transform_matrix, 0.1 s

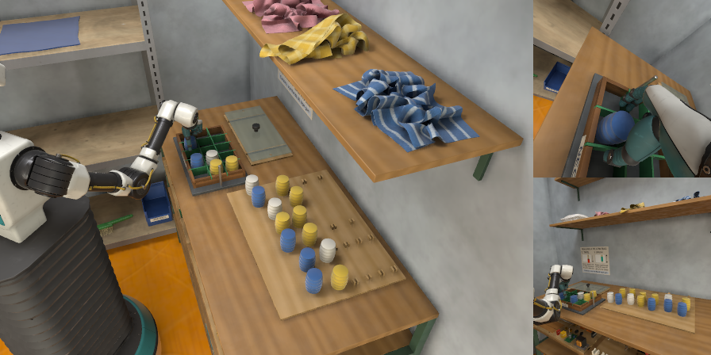R 638 -208 68, 1 0 -100, 87 49 1, 77, tips 15 1 124, 24 93 126, 6 93 126, -10 40 63, -21 39 56. Base. Camera -551 -1086 1116, 69 31 -65, 41 -91 0
matrix: -0.486 0.874 0.008 0.638 0.874 0.486 -0.002 -0.208 -0.005 0.006 -1.000 0.068; gripper: 0.077; thumb: 0.015 0.001 0.124; index: 0.024 0.093 0.126; middle: 0.006 0.093 0.126; ring: -0.010 0.040 0.063; little: -0.021 0.039 0.056
base: 0.000 0.000 0.000

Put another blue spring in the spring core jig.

matrix: -0.486 0.874 0.008 0.638 0.874 0.486 -0.002 -0.210 -0.006 0.006 -1.000 0.077; gripper: 0.076; index: 0.024 0.092 0.126; ring: -0.010 0.040 0.064; little: -0.021 0.040 0.058
base: 0.000 0.000 0.001
